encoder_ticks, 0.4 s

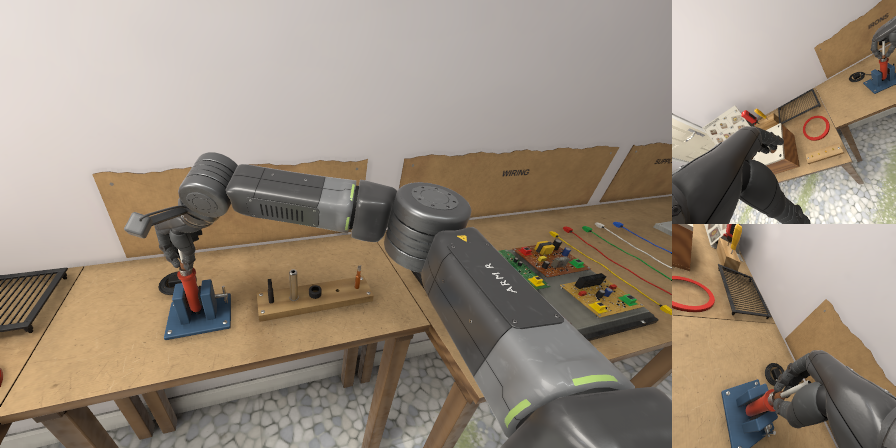R joints 98 23 -88 76 72 -59 32, 642 -41 168, 4 2 -100, 90 43 4, 6, tips 14 37 124, 23 57 125, 6 58 125, -10 43 56, -22 42 51. L joints 32 108 12 108 107 -86 21, 357 431 392, 0 0 -100, -100 0 0, 96, tips 15 12 123, 21 -106 124, 4 -106 125, -13 -107 122, -28 -104 102. Torso joints 230. Base. Head -31 28. Camera 122 -45 558, 71 -45 -54, -51 -86 5
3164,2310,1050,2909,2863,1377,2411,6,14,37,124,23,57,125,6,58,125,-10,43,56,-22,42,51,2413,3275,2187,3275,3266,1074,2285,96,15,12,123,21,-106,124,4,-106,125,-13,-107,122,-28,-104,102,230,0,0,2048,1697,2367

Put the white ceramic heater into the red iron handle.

3164,2309,1054,2902,2877,1377,2382,7,14,36,124,23,58,125,6,60,125,-10,43,56,-22,42,50,2413,3276,2187,3275,3266,1074,2285,96,15,12,123,21,-106,124,4,-106,125,-13,-107,122,-28,-104,102,230,0,0,2048,1698,2367
